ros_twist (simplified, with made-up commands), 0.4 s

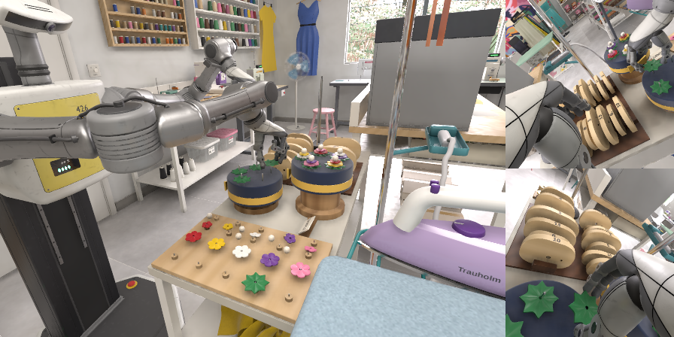R 573 291 143, 0 0 -100, 55 84 0, 47, tips 13 19 134, 26 81 135, 7 82 136, -11 46 61. L 402 502 270, 0 0 -100, -100 0 0, 104, tips 9 10 133, 25 -112 135, 6 -113 135, -11 -113 131. Base. Camera 831 -468 452, -36 85 -38, 93 37 -5

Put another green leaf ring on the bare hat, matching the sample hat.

right_twist: {linear: {x: 0.004, y: 0.001, z: -0.005}, angular: {x: 0.00, y: 0.00, z: 0.07}}
right_gripper: {position: 0.032}
right_thumb: {thumb_x: 0.000, thumb_y: 0.000, thumb_z: 0.000}
right_index: {index_x: 0.000, index_y: 0.000, index_z: 0.000}
right_middle: {middle_x: 0.000, middle_y: 0.000, middle_z: 0.000}
right_ring: {ring_x: 0.000, ring_y: 0.000, ring_z: 0.000}
left_twist: {linear: {x: 0.000, y: 0.000, z: 0.000}, angular: {x: 0.00, y: 0.00, z: 0.00}}
left_gripper: {position: 0.104}
left_thumb: {thumb_x: 0.000, thumb_y: 0.000, thumb_z: 0.000}
left_index: {index_x: 0.000, index_y: 0.000, index_z: 0.000}
left_middle: {middle_x: 0.000, middle_y: 0.000, middle_z: 0.000}
left_ring: {ring_x: 0.000, ring_y: 0.000, ring_z: 0.000}
cmd_vel: {linear: {x: 0.000, y: 0.000}, angular: {z: 0.000}}
